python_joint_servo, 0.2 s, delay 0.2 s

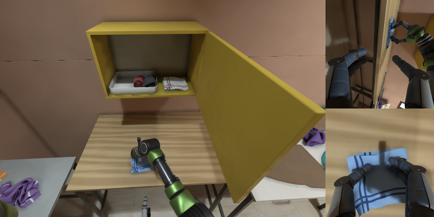R joints -38 28 72 27 -68 98, 590 201 800, 43 4 -90, 30 -95 10, 38, tips 0 -28 145, 12 28 147, -12 27 147. L joints -83 -31 100 70 100 109, 328 119 801, 94 16 -30, 30 5 95, 57, tips 0 37 145, 12 -36 146, -12 -37 146. Torso joints 558. Base. Head 7 39. Camera 116 12 1576, 77 10 -63, 13 -99 0
right.servo_j([-0.672, 0.491, 1.250, 0.466, -1.185, 1.704])
right.gripper.move(0.038)
right.move_thumb(0.000, -0.028, 0.145)
right.move_index(0.012, 0.028, 0.147)
right.move_middle(-0.012, 0.027, 0.147)
left.servo_j([-1.453, -0.545, 1.745, 1.218, 1.753, 1.900])
left.gripper.move(0.057)
left.move_thumb(0.000, 0.037, 0.145)
left.move_index(0.012, -0.036, 0.146)
left.move_middle(-0.012, -0.037, 0.146)
torso.move(0.558)
base.move(0.000, 0.000, 0.000)
head.move(0.128, 0.680)

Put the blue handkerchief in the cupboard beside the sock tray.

right.servo_j([-0.674, 0.469, 1.280, 0.461, -1.194, 1.723])
right.gripper.move(0.041)
right.move_thumb(0.000, -0.030, 0.146)
right.move_middle(-0.012, 0.028, 0.147)
left.servo_j([-1.453, -0.546, 1.747, 1.218, 1.753, 1.898])
left.gripper.move(0.056)
left.move_index(0.012, -0.037, 0.147)
left.move_middle(-0.012, -0.036, 0.146)
